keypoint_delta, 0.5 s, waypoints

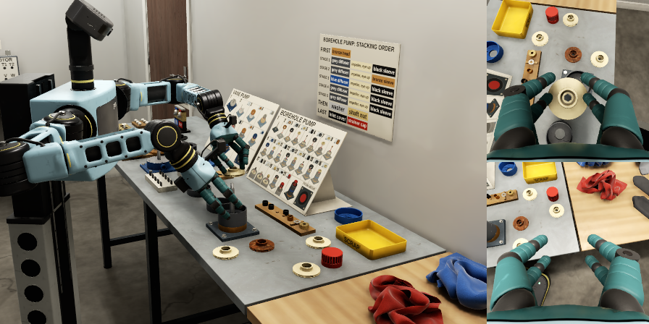R -37 468 1167, 61 77 19, 29 0 -96, 56, tips 19 -36 131, 19 36 131, -19 36 131, -19 -36 131. L -24 510 1583, 36 77 -53, -82 0 -57, 35, tips 19 26 131, 19 -26 131, -19 -33 132, -19 33 132. Base. Camera 708, 0 30 95, 100 0 0

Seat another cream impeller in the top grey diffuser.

R500500499499500505501500496t500500500i500501500m500501500r500500500 L504500449482498494495499490t500500500m500538485r500461484 B500500500
